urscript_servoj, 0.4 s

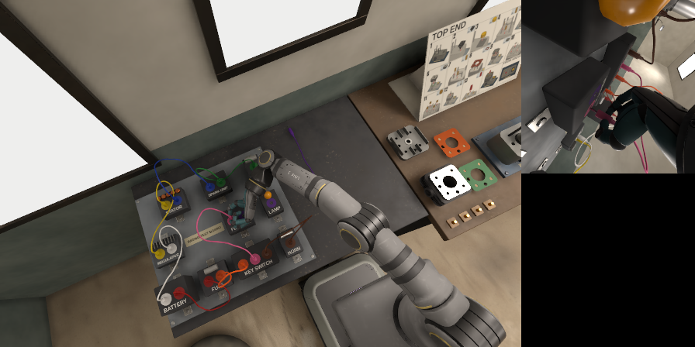R joints -15 80 9 37 -119 -91 -15, 505 360 78, 13 92 -36, -99 14 1, 2, tips 16 28 90, 16 48 92, 6 37 54. Torso joints 583. Base. Camera 287 291 901, 35 -9 -93, -41 -91 -6
servoj([-0.2679, 1.4008, 0.1554, 0.6443, -2.0724, -1.5884, -0.2604])
rq_move(249)
set_thumb([0.016, 0.028, 0.090])
set_index([0.016, 0.048, 0.092])
set_middle([0.006, 0.037, 0.054])
set_torso([0.583])
set_base([0.000, 0.000, 0.0000])

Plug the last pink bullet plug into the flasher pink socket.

servoj([-0.2688, 1.4092, 0.1540, 0.6382, -2.0716, -1.5870, -0.2621])
rq_move(255)
set_thumb([0.016, 0.032, 0.089])
set_index([0.016, 0.045, 0.090])
